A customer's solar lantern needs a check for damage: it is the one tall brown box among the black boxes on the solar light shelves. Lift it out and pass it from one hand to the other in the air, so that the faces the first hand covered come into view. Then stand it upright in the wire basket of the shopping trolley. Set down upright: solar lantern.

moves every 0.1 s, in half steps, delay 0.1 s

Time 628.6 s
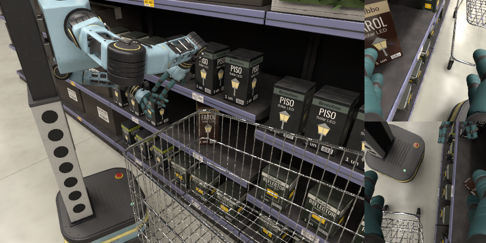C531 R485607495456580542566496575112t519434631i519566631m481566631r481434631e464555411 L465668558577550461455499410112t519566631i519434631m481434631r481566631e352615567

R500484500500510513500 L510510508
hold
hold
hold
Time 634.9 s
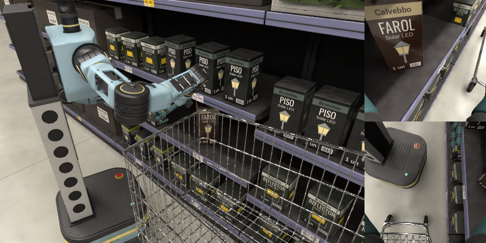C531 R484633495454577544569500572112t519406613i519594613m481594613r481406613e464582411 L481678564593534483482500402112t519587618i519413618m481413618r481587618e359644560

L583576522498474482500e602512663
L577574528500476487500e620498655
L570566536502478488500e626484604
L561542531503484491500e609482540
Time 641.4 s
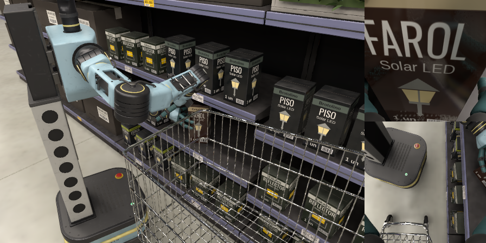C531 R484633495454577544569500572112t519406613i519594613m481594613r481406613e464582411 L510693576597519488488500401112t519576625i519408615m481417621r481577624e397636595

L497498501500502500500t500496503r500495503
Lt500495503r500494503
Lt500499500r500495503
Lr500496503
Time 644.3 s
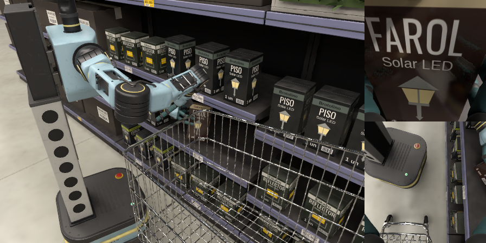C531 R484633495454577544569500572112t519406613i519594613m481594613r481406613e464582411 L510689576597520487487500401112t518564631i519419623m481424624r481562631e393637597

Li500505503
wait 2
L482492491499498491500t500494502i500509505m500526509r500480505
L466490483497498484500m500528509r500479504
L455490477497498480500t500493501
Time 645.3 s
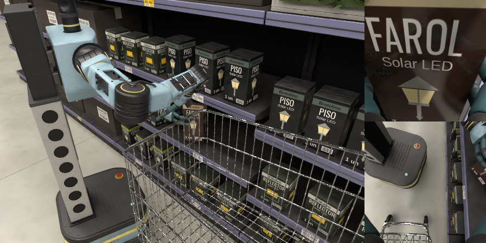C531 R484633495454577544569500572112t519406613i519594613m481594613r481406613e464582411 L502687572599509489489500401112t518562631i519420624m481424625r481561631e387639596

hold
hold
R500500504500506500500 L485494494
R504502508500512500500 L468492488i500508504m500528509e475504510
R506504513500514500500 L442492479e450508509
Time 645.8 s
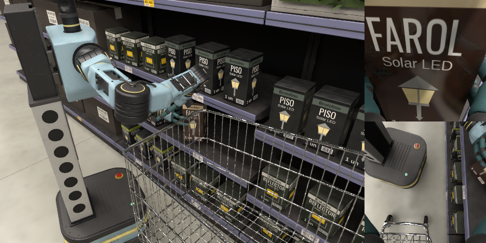C531 R485633496454577545570500571112t519406613i519594613m481594613r481406613e464582411 L501687572599509489489500401112t518563631i519420624m481424625r481561632e385640597

R506504513500516500500 L420494468
R506504513500516500500 L403494451499496497500
R506506513500518500500 L395494432500492496500
R508506514501518498500 L399492409500486496500
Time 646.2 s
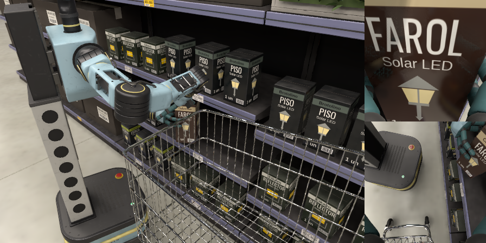C531 R486634498458577549577501564112t519406613i519594613m481594613r481406613e463582410 L488687566599509490490500401112t518563631i519420624m481424625r481561632e371642595

R508506514501518498500 L409492394500480496500
R508506514501516498500 L428490382499476497500t500495501i500506503m500529509r500478504
R508506514500516500500 L445490377499472497500
R506504513500514500500 L462490384499474497500
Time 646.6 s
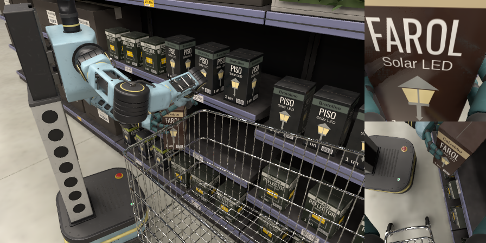C531 R488635501464577553583500556112t519406613i519594613m481594613r481406613e463582410 L473686548600508502502500400112t518563631i519420624m481424625r481561632e359645577

R503504510500512500500 L473492399501476498500
R502502507 L484492422501482498500m500530509r500479504
R500500506500506500500 L491494443499486497500
L495494466
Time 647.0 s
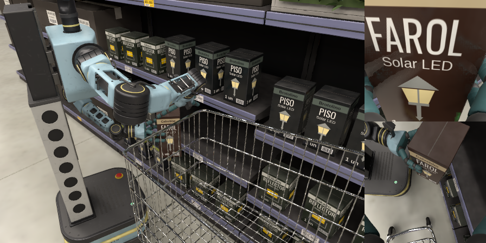C531 R489636502467577555586501551112t519406613i519594613m481594613r481406613e463582410 L469685532598508516516500401112t518562631i519420624m481424625r481561632e361644561

L497496484
hold
hold
hold
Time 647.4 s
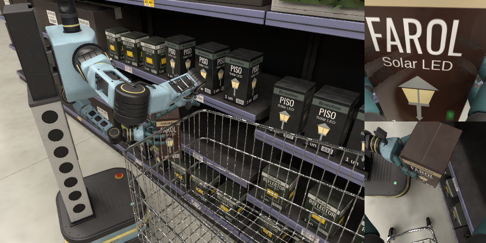C531 R490636502468577555587501549112t519406613i519594613m481594613r481406613e463582410 L469685529598508518518499402112t518562631i519420624m481424625r481561632e361644559

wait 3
L497498501
Lt500496501i500504503m500531509
hold
hold
R498496499 L499494502e502498505
R498488499e500490500 L499486502e502490505
R497476501e500476500 L499472502e501476503
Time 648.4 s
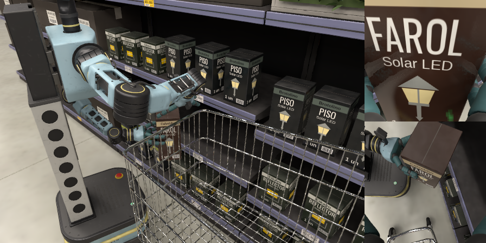C531 R490636502468577556587501549112t519406613i519594613m481594613r481406613e463581410 L469685529598508518518499402112t518563631i519420624m481424625r481561631e361644560

R497460501e500462500 L497458501e502462501
R497446501e500450500 L497444501e497452501
R497436501e498444499 L498434499e493448502
R497438501e498446499 L498436499e494448500
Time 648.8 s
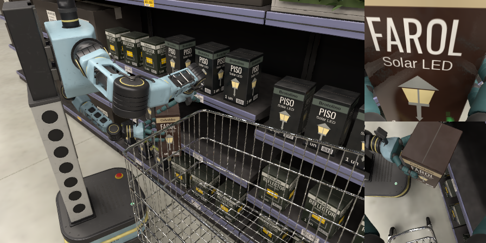C531 R490629502468577556587501549112t519406613i519594613m481594613r481406613e463574410 L469678529598508518518499402112t518563631i519420624m481424625r481561631e361636560

R497442501e498448499 L498440499e497448501
R497446501e500448500 L497444501e500448500
R497446501e500448500 L497444501i500504502r500478504e500448500
R497448501e500448500 L497446501e502448501
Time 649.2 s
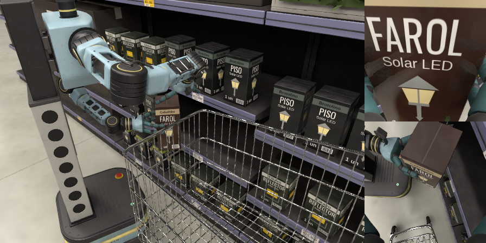C531 R490619502468577556587501549112t519406613i519594613m481594613r481406613e463565410 L469668529598508518518499402112t518563631i519420624m481424625r481561631e360627560

R498448499e498448499 L498446499e502448501
R498448499e498448499 L498446499e502448501
R497448501e498448499 L498446499i500503502e502448501
R497448501e500448500 L497446501e502448501
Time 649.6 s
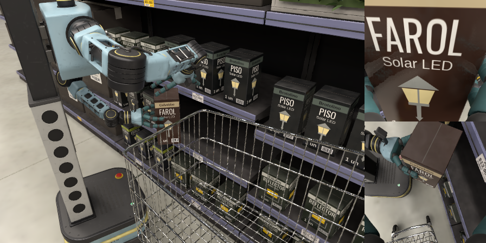C531 R490610502468577556587501549112t519406613i519594613m481594613r481406613e463556410 L469659529598508518518499402112t518562631i519420624m481424625r481561631e360618560

R497446501e500448500 L497444501e501448503
R497446501e498448499 L497444501e501448503
R496446500e498448499 L497444501e502448501
R496448500e500448500 L497446501e502448501
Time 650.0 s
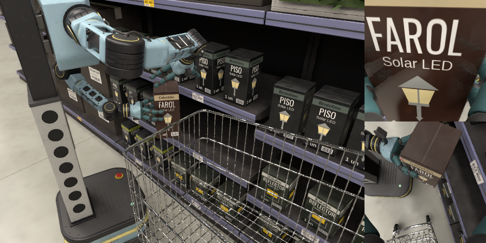C531 R490601502468577556587501549112t519406613i519594613m481594613r481406613e463547410 L469650529598508518518499402112t518562631i519419624m481424625r481561631e360609560

R497452501e500450500 L497450501e504448500
R497460501e500456500 L498460499r500477504e511450500
R497474501e500470500 L498472499e511464500
Re500484500 L497484501503500499500e506482500
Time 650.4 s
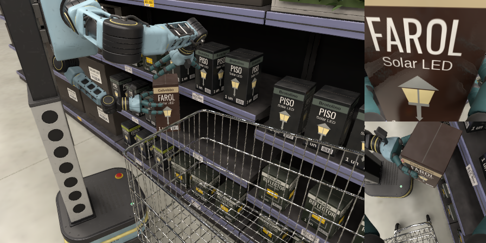C531 R490594502468577556587501549112t519406613i519594613m481594613r481406613e463539410 L469643529598508518518499402112t518562631i519419624m481424625r481561631e362601560

L497492501i500503501e502496501
hold
hold
hold
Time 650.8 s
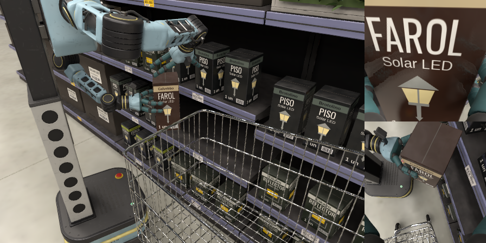C531 R490593502468577556587501549112t519406613i519594613m481594613r481406613e463539410 L469642529598508518518500402112t518562631i519420623m481424625r481561631e362600560

R497512503501506498500t500505504i500495504m500495504r500505504 L501494498
R498526506501514498500 L504492495499502497500
R498540506500526500500i500495503 L509488493499504497500i500502501
R499546504500534500500t500503502i500495503m500497502r500503502 L512486490500506500500
R496540500500540500500t500504502i500495503m500497502r500503502 L516484487500506500500
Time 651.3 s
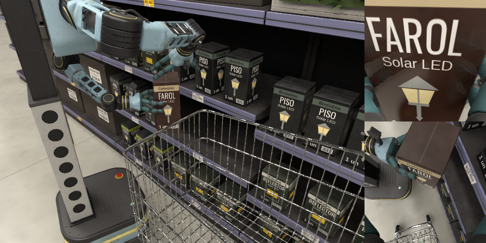C531 R490598503474577559591501541112t519411617i519589617m481589617r481411617e463536410 L470641528598508517517500401112t518562631i519420623m481424625r481561631e362601560

R492530497501544498500m500497502r500503502 L516482485501508498500
R490512492501546498500t500503501m500497501r500503501 L519480484501508498500
R486500491501546498500t500502501i500495503m500498501r500502501 L522480480501510498500i500501501
R485494494501542498500t500509505i500485508m500488507r500512507e490416509 L525478479498510499500
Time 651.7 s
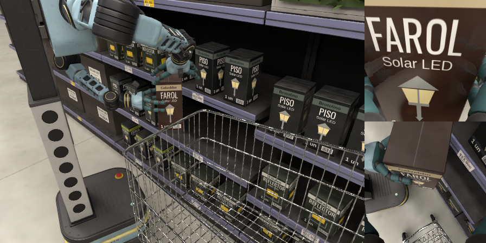C531 R490603503490577564599500516112t519416620i519585620m481586619r481414619e460524409 L474638525599508512512500401112t518562631i519420623m481424625r481561631e364601559

R487494501500538500500t500499500i500500499m500499501r500501501 L527476478499510497500
R489504513500528500500t500498499m500501499r500499499 L525478479501510498500
R492512521500518500500i500507496 L521480482501510498500
R493512519 L513486488
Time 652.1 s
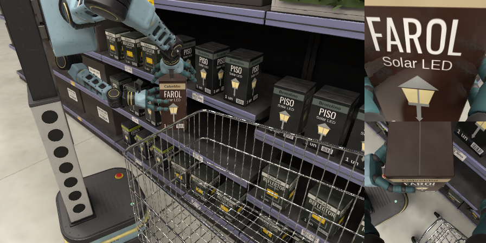C531 R488603503504577564600500494112t519416620i519581621m481583621r481417621e462515412 L479635521599509506506500400112t518562631i519420623m481424625r481561631e366601558

R496506511
hold
hold
hold
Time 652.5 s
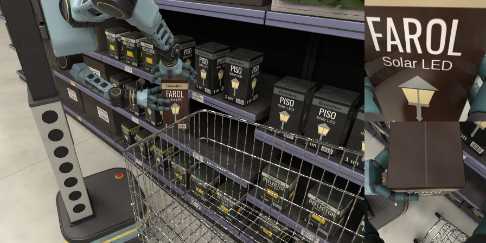C531 R488604505505577564600500492112t519416620i519584620m481584620r481416620e463515413 L480634520600509504504500400112t518562631i519420623m481424625r481561631e367601558

hold
R498510512t500504503i500495504m500495503r500505503
R497522525500498500500
R501534532i500496503
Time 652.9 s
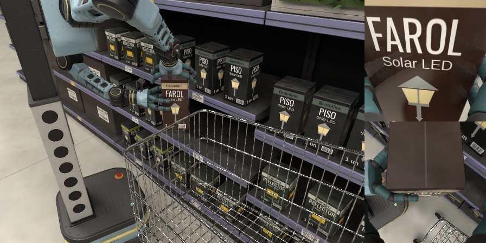C531 R488606506505577564600500493112t519419622i519581622m481581622r481419622e465518413 L480634520600509504504500400112t518562631i519420623m481424625r481561631e367601558

R507540532i500499500m500496502r500504502e471674470
R505538532t500509505i500491505m500494504r500506504e457682473
R499530532i500492505e462654494
R495518524t500507504m500496503r500504503 Li500501500
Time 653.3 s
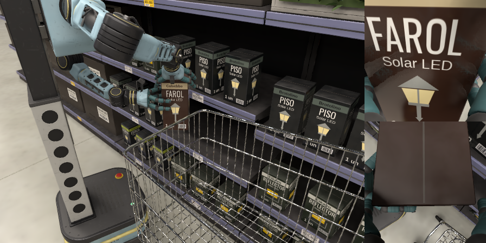C531 R489613511504576564600500493112t519426627i519575626m481576625r481424625e460546409 L480634519600509504504500400112t518562631i519420623m481424625r481561631e367601558

R496508516t500505503i500495503m500495503r500504503
Rt500504503i500494503m500495503r500505503
R497500501t500502501i500494503m500495503r500505503
Rt500499499i500499500m500498501r500506503 Lr499477505
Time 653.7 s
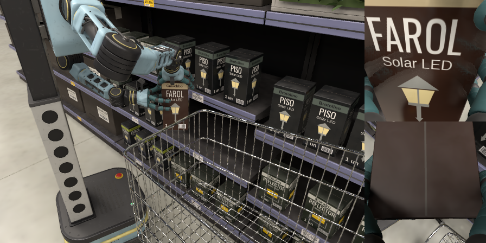C531 R489614513504577564600500493112t519430629i519570629m481571628r481429628e459551410 L480634520600509504504500400112t518562631i519420623m481424625r481561631e367601558

Rt500506502i500495502m500496501r500504502
Rt500513505i500485505m500486505r500514505
Rt500519506i500473507m500476507r500524507 Lr499476504
Rt500519505i500470507m500473507r500527506 Lr499476504
